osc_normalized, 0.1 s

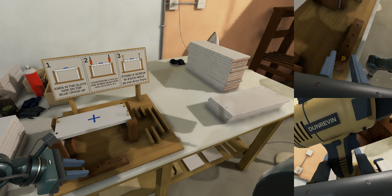R 295 -815 419, 63 -76 -13, -65 -43 -62, 50. L 416 69 61, 18 -68 -71, -97 -25 0, 31. Base. Head -22 36. Camera 111 -34 513, 76 -30 -58, -37 -93 0

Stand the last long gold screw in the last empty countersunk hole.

[0.000, 0.000, 0.000, 0.000, 0.000, 0.000, 0.28, 0.000, 0.000, 0.000, 0.001, 0.000, 0.007, 0.45, 0.000, 0.000, 0.000, 0.000, 0.000]
